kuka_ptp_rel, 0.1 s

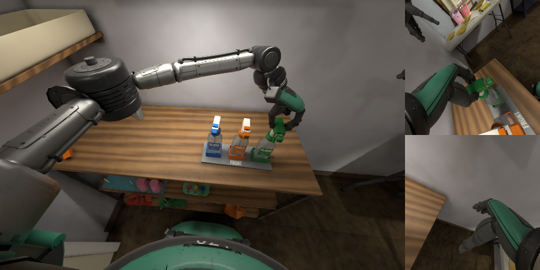R joints 68 88 -40 97 80 -77 18, 488 -497 352, 0 0 -100, 99 -17 0, 96, tips 15 -12 123, 21 106 124, 4 106 125, -13 107 122, -28 104 102. L joints 92 4 -86 76 102 -57 -27, 443 -199 222, 0 -4 -100, 7 100 -4, 19, tips 15 -30 124, 25 -64 125, 8 -66 124, -10 -43 56, -22 -42 51. Torso joints 259. Base. Camera 125 10 546, 62 8 -78, 11 -99 -1

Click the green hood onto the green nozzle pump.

R: PTP_REL {A1 0.01, A2 -0.07, A3 0.01, A4 -0.09, A5 -0.03, A6 -0.03, A7 -0.05}
L: PTP_REL {A1 -0.34, A2 -0.12, A3 -0.13, A4 -0.18, A5 -0.20, A6 0.20, A7 -0.15}
L: GRIP(4.9)
